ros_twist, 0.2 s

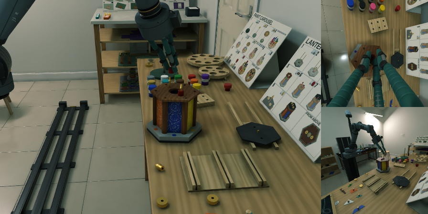R 700 199 1040, 35 32 -88, 66 58 47, 20. Base. Camera 569 -766 1360, 9 90 -43, 100 -10 0

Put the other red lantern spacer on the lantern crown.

twist: {linear: {x: -0.016, y: 0.006, z: -0.043}, angular: {x: -0.04, y: -0.01, z: 0.06}}
gripper: {position: 0.017}
cmd_vel: {linear: {x: 0.000, y: 0.000}, angular: {z: 0.00}}
